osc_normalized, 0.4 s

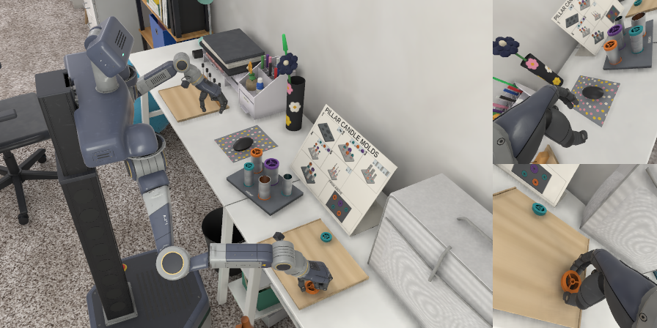R 488 -529 28, 0 0 -100, 100 -4 0, 43, tips 15 17 125, 24 75 126, 6 74 126, -10 40 66, -21 39 59. L 441 329 163, 0 0 -100, -91 42 0, 55, tips 15 -12 125, 24 -82 125, 6 -81 125, -10 -40 66, -22 -39 59. Base. Camera -19 -1336 1323, 26 72 -65, 94 -35 -1

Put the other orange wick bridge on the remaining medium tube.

[-0.002, 0.000, 0.000, 0.000, 0.002, 0.021, 0.46, 0.006, 0.102, -0.024, -0.002, -0.031, -0.009, 0.000, -0.034, -0.017, 0.000, -0.001, -0.015, 0.002, 0.000, -0.016, 0.000, 0.000, 0.000, 0.000, 0.000, 0.000, -0.15, 0.000, 0.000, 0.000, 0.000, 0.000, 0.000, 0.000, 0.000, 0.000, 0.000, 0.000, 0.000, 0.000, 0.000, 0.000, 0.000, 0.000, 0.000]
